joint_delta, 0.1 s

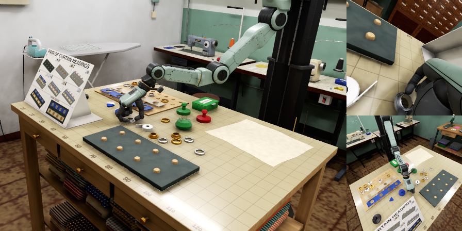R joints 3 42 58 0 -63 0, 845 -26 3, -1 0 -100, 100 -6 -1, 22, tips 23 28 129, 23 84 131, 8 54 76, -14 51 68. Torso joints 652. Base. Camera 1356 1239 595, -47 -80 -37, -87 48 7

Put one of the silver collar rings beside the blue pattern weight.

R501497494500512500485t500504498i501494498m500500500r500500500 B500500500
